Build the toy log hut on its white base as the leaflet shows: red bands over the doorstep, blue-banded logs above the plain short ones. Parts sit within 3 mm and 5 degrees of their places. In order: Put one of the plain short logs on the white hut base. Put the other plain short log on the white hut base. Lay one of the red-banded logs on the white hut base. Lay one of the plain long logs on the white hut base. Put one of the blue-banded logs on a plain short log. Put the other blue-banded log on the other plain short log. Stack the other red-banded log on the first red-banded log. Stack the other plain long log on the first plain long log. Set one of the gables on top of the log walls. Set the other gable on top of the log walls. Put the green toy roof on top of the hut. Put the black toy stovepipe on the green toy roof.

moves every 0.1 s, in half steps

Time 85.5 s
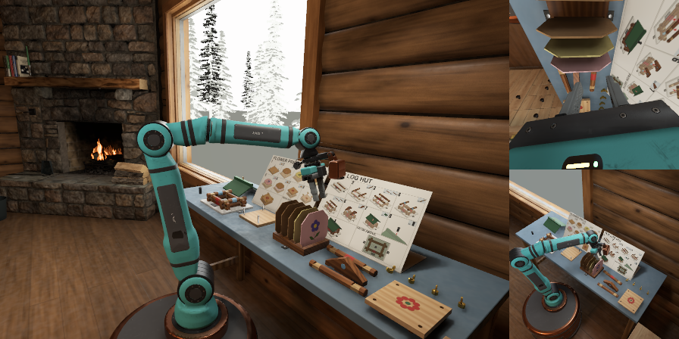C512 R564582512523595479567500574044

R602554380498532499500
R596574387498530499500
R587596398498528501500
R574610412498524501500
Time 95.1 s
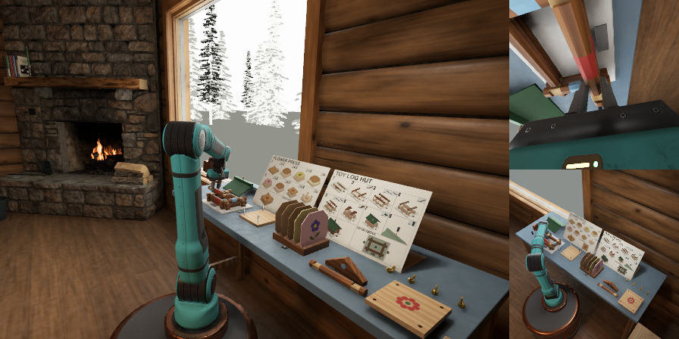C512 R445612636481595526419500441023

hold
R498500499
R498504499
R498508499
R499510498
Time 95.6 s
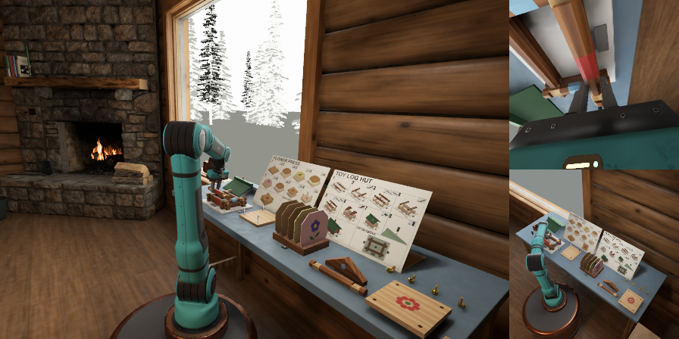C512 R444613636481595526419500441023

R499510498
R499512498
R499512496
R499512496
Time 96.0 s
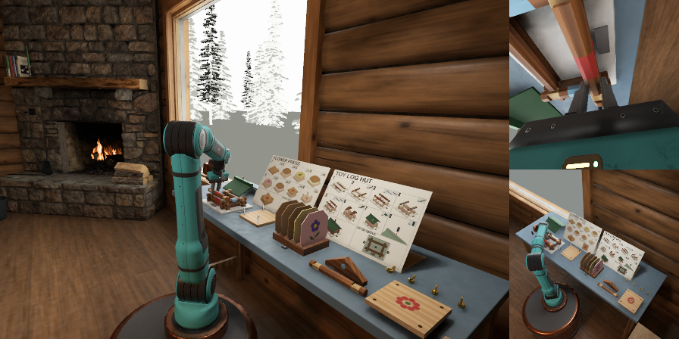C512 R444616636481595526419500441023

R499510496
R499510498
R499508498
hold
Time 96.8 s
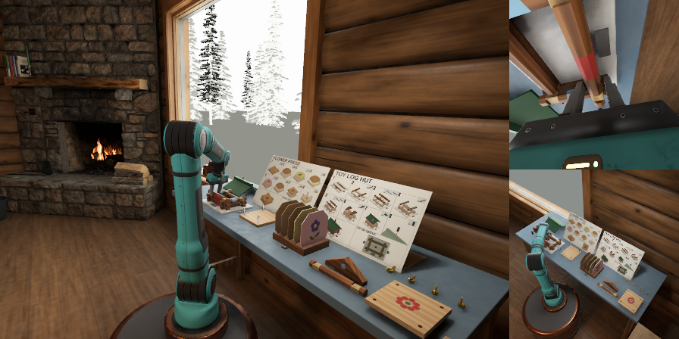C512 R444618636481595525419500441036

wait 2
R503482495
R507458488
R523442469502504499500
R541440444500510500500
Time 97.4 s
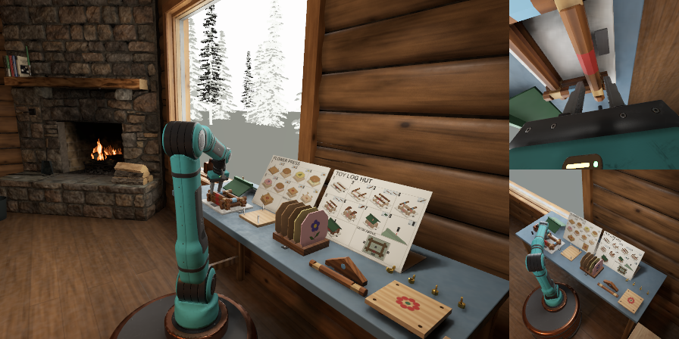C512 R446613634481595526419500441036

R559452412500520500500
R572464383499534502500
R579478361499546502500
R580488350499556502500
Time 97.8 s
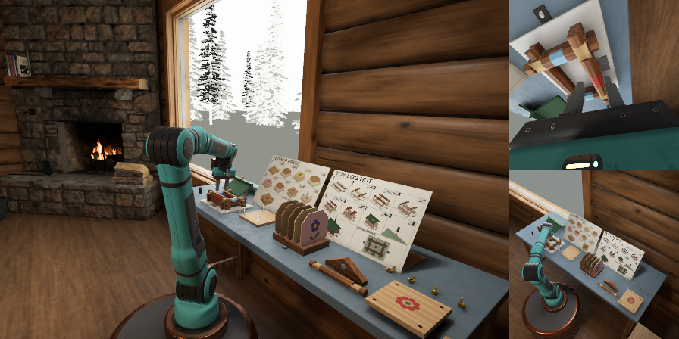C512 R457606617485595529410499456036

R579496346498564501500
R579498346498572501500
R578500349498576501500
R573500356498576501500
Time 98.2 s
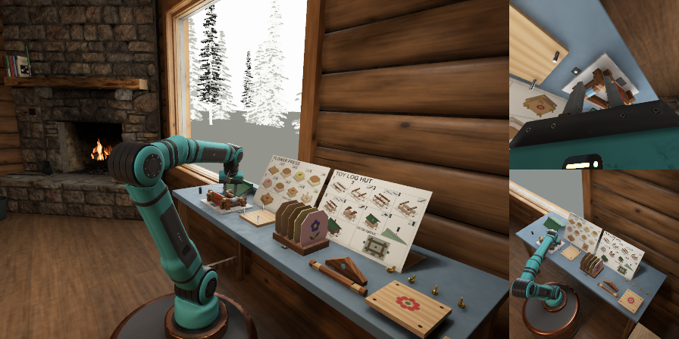C512 R470605591495594532400497494036

R570502365498574501500
R565502377498570501500
R561502386498566501500
R557502394498562501500
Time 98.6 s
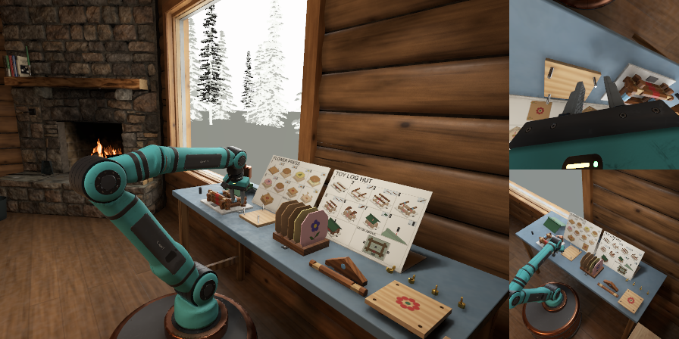C512 R481605569507594532407495535036

R556502398498560501500
R555502403500560500500
R553502405500560500500
R552502407498558501500
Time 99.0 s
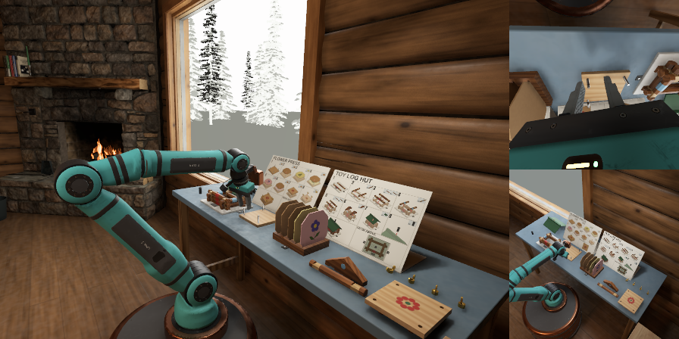C512 R490606552516594529425493565036

R552502407498558501500
R554502407498558501500
R554502407500558500500
R554502407500558500500
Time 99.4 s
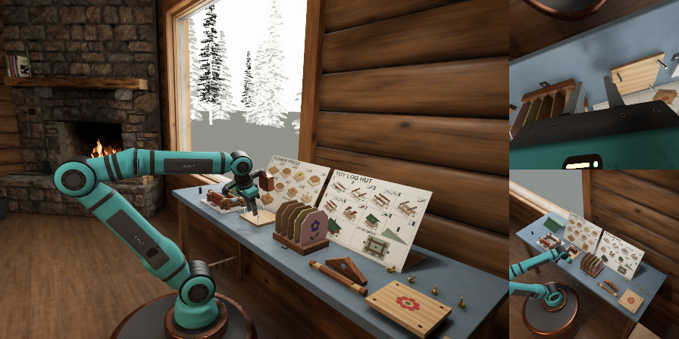C512 R499606537524594523451492587036

R555502405500558500500
R558504400498560501500
R563504394498564501500
R571504386500568500500
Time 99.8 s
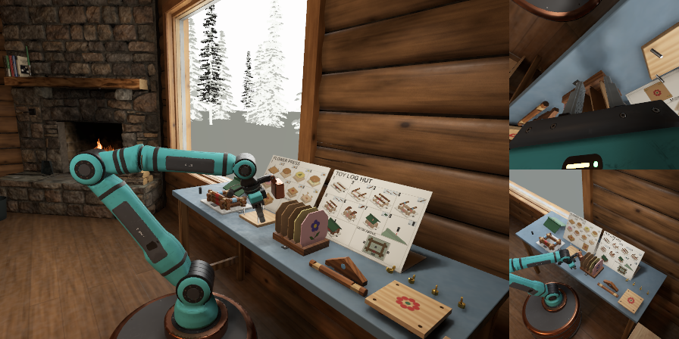C512 R508606520530594514484491598036

R579506376500574500500
R590508364500578500500
R597508358500580500500
R607510358499578498500
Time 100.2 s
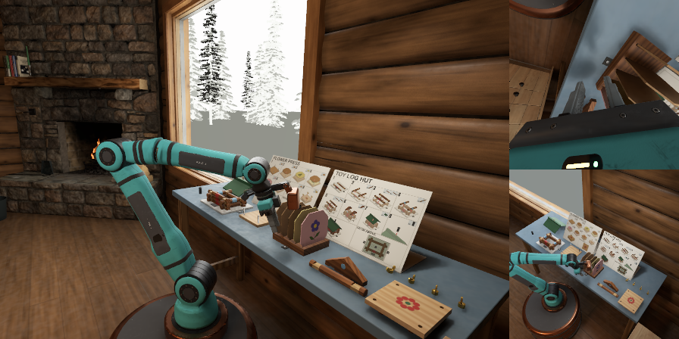C512 R522607499533594501528489595036

R614512362499574498500
R623518372499568498500
R630522383499562498500
R628528400499552498500
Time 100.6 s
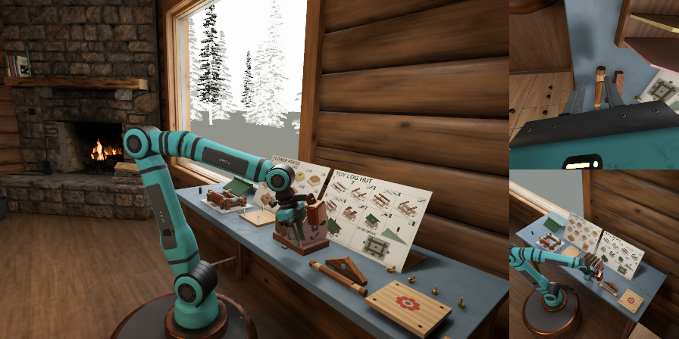C512 R542610477531594489564488576036

R620530414499544498500
R596530433498530499500
R569526448
R541518466
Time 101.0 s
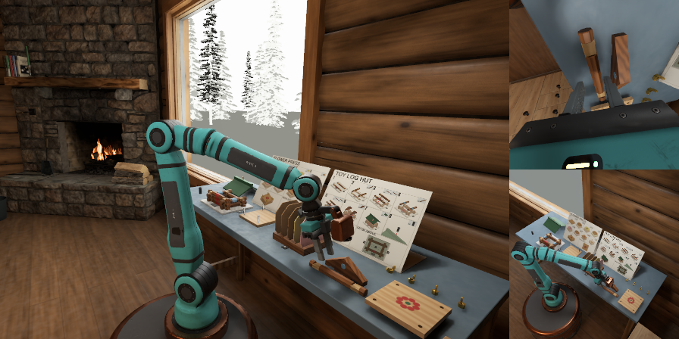C512 R559615464529594482578488562036

hold
hold
hold
hold
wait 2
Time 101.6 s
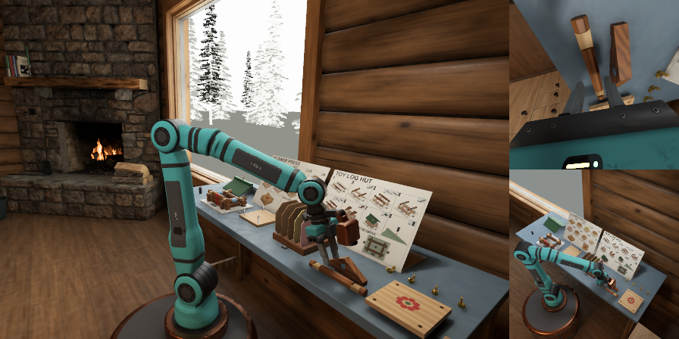C512 R562617462529594482578488561036

hold
R496496501
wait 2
R498498501
hold
R500504500
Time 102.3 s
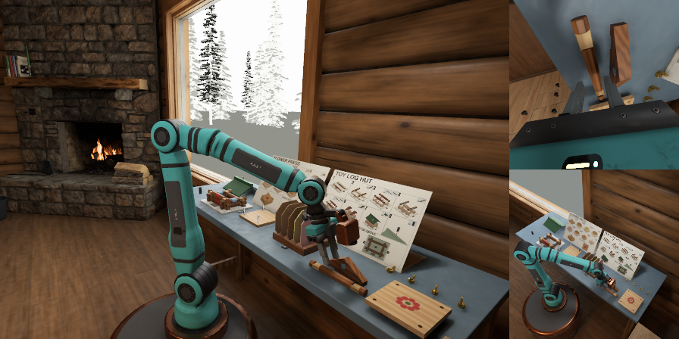C512 R562616462529594482578488561036

R503516497
R509530494
R514544490
R516548490
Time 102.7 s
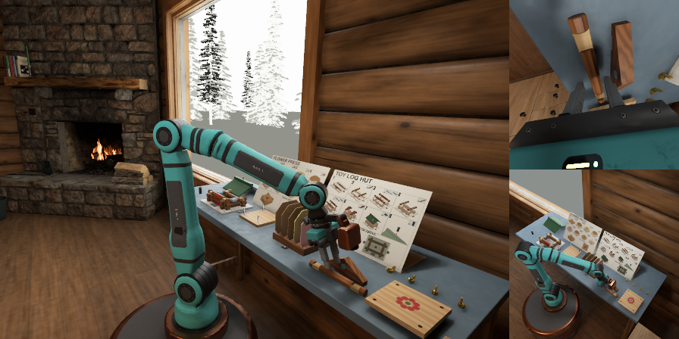C512 R563621461529594482578488561036

R514546490
R511538493
R505524497
R501514498
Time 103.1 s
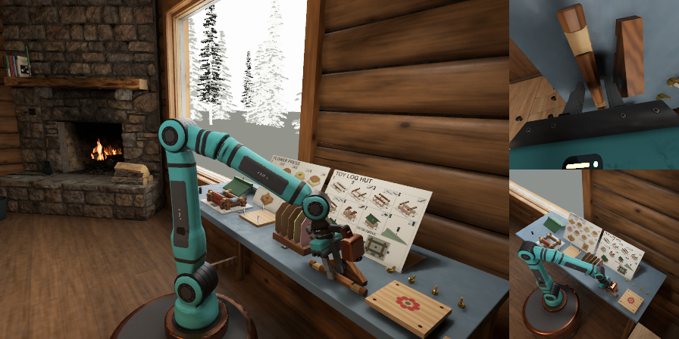C512 R566628460529594482578488561036

hold
hold
hold
R498498501500500500464
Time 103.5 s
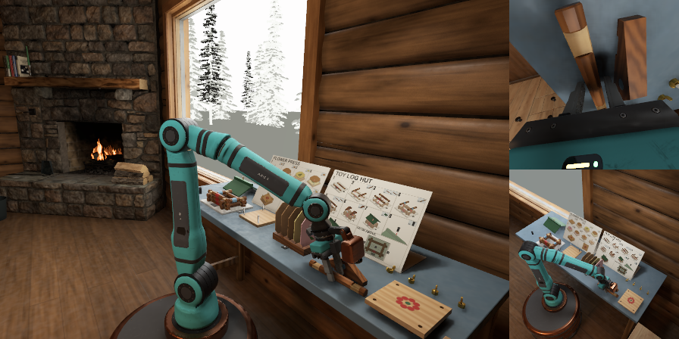C512 R566629459529594482578488561036

hold
hold
hold
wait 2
R489478497
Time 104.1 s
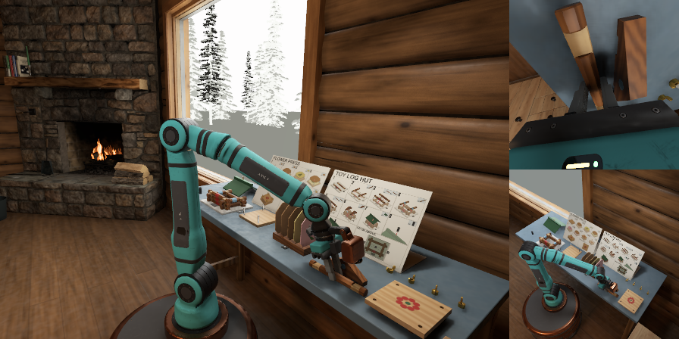C512 R566629459529594482578488561023

R474458495
R445434502500492500500
R415422516500480500500
R391414535500468500500
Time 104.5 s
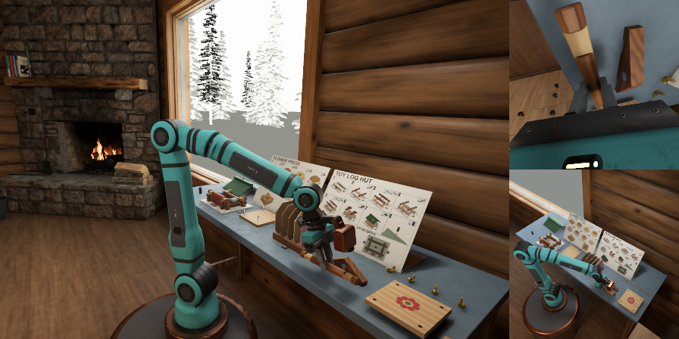C512 R556619460530594484574488566023

R380412555500460500500
R376416570500452500500
R375420583500446500500
R377424591502440499500
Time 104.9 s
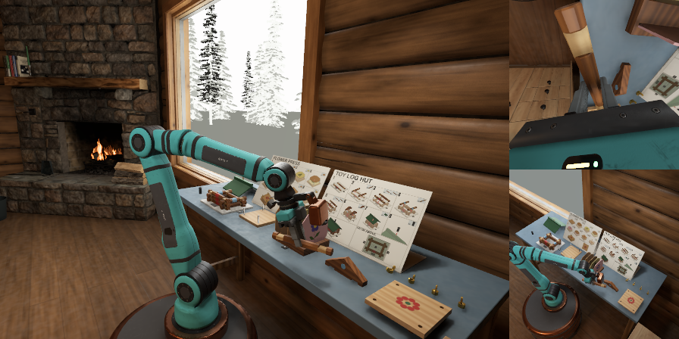C512 R536605473534594492552488585023

R380430600502436501500
R384436608502432501500
R386442615501428502500
R390448623501424502500
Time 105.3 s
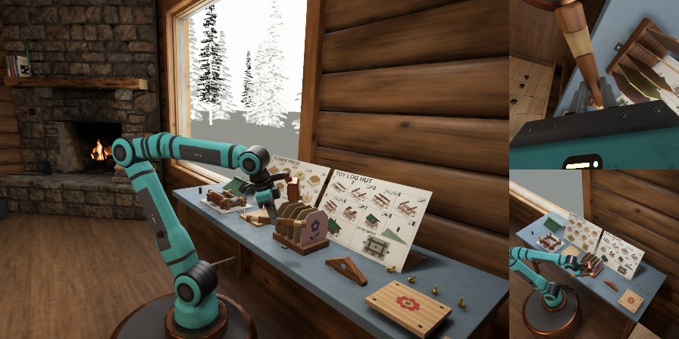C512 R516594492534594506515489598023

R398454629502422501500
R413466623502426501500
R426476617502432501500
R439484605502440501500
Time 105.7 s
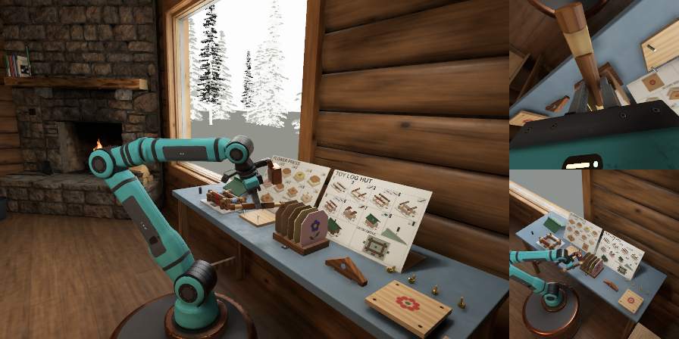C512 R501588513528594518473490596023

R449488596504446501500
R457492588504450501500
R464494584502454501500
R468498581502456501500
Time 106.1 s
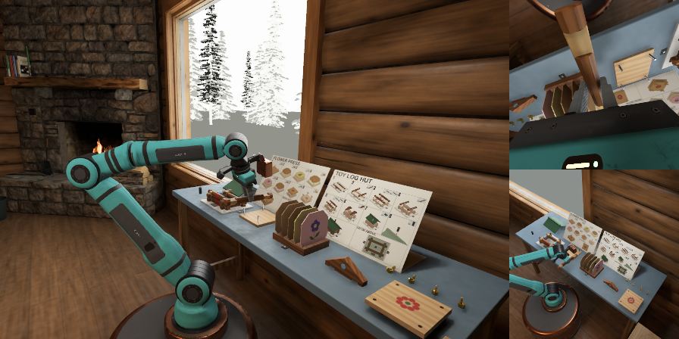C512 R493587528521594526446489584023

R470498581502458501500
R472502580502458501500
R474502579502458501500
R476504581502458501500
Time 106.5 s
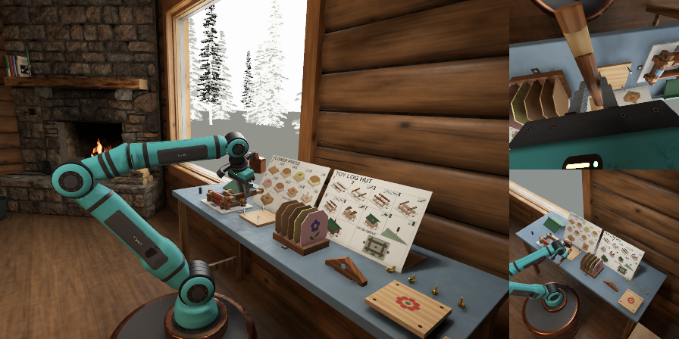C512 R488588541514594531427489568023

R477504585502456501500
R478506589502456501500
R479508591502454501500
R476512597502452501500
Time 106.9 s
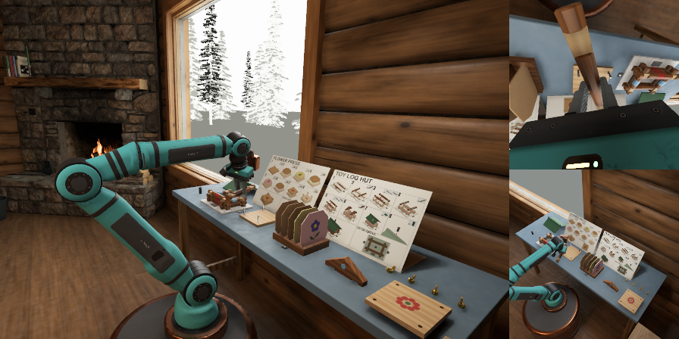C512 R484589556506594533412489546023

R476514606502448501500
R475516616502444501500
R473520633502438501500
R471524648501432502500
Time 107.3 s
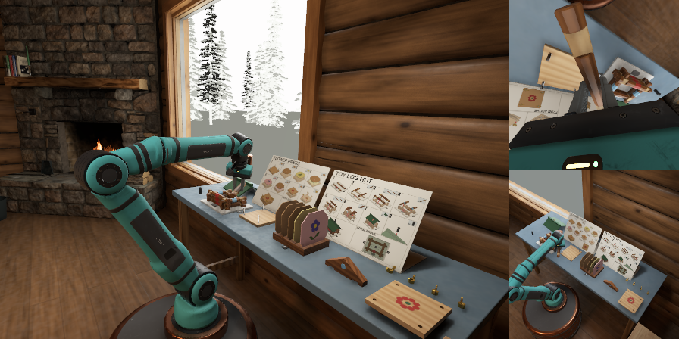C512 R480592576494594533402489514023

R471526661501430502500
R472528665501430502500
R472530665502434501500
R473532664502438501500
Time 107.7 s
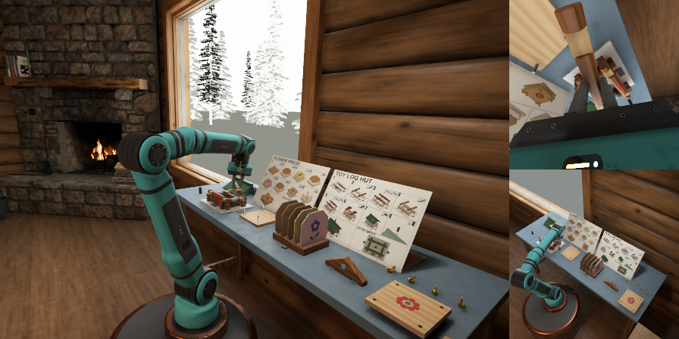C512 R476597603482594528404489474023

R473536662502444501500
R474540660501450502500
R478544649501458502500
R481548631501466502500
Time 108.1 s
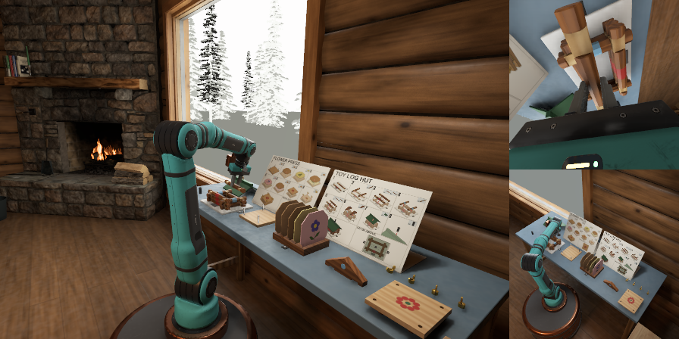C512 R472604630474594521416488448023

R485550599502478501500
R490548565
R495532535
hold
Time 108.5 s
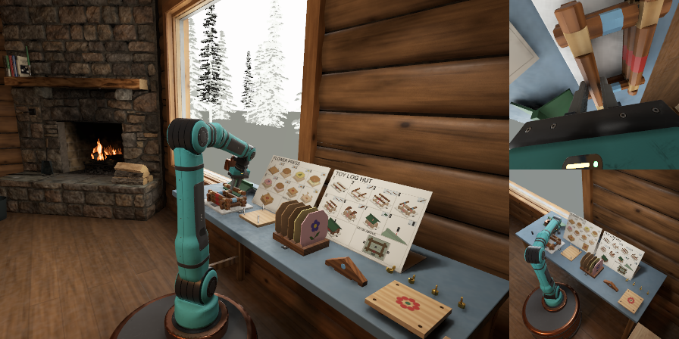C512 R470611641472594520420488442023

R499504504
hold
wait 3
R501496496
hold
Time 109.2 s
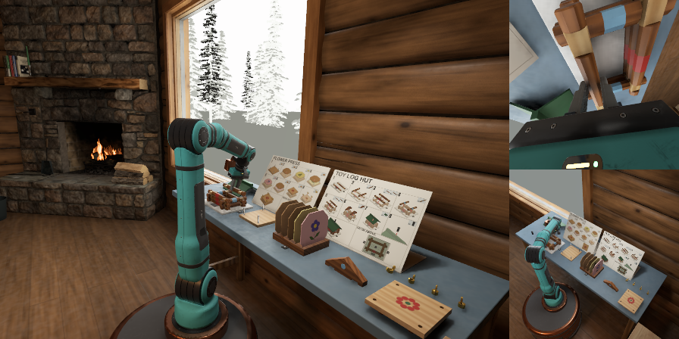C512 R470611641472594520420488442023

hold
R501498498
hold
hold
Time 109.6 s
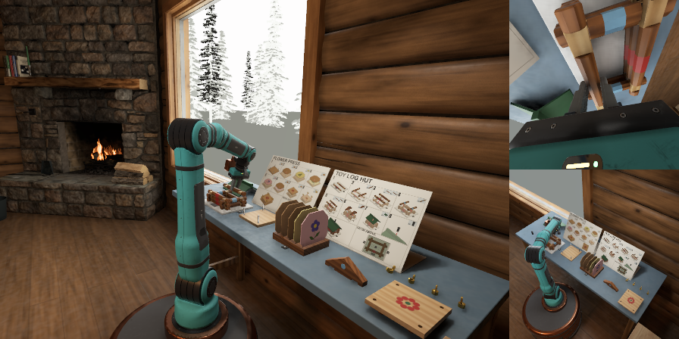C512 R471611641472594520420488442023

hold
R498502499
R497506497
R497510497
R498510499
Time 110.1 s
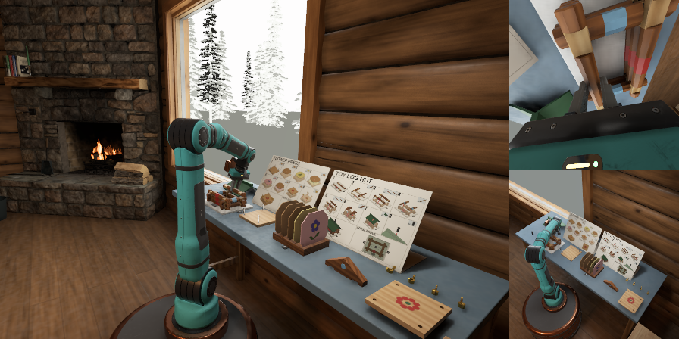C512 R470613641472594520420488442023

R499510498
R499512498
R499512498
R499512498
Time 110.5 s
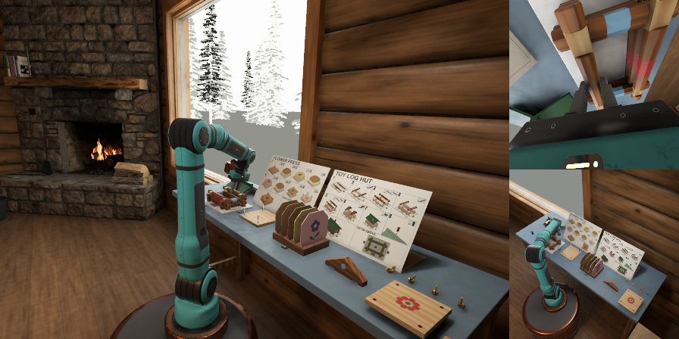C512 R470615641472594520420488442023

R499512498
R499510498
R499506498
hold
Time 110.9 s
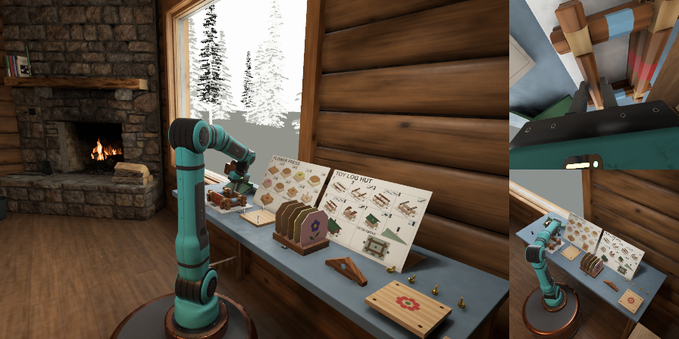C512 R470617641472594520420488442023

hold
R499500498
hold
R499500498502498499513
hold
